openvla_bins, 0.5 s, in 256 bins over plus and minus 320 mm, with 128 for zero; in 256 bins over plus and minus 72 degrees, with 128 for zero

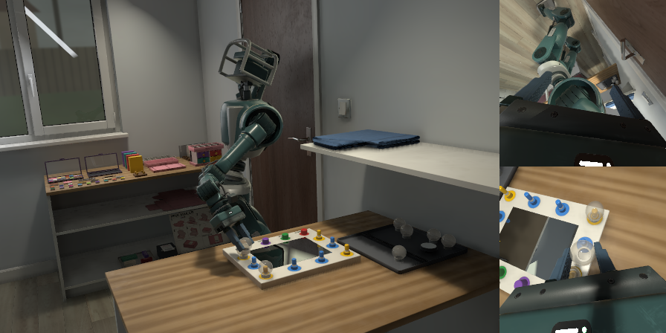R -14 244 1376, 57 80 -20, -56 20 -80, 42. L 9 -311 2399, 27 89 -36, 86 -39 -32, 110. Base. Camera 618, -6 -98 -21

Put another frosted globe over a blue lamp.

138 140 124 127 128 129 71 128 128 128 128 128 128 255 128 128 128
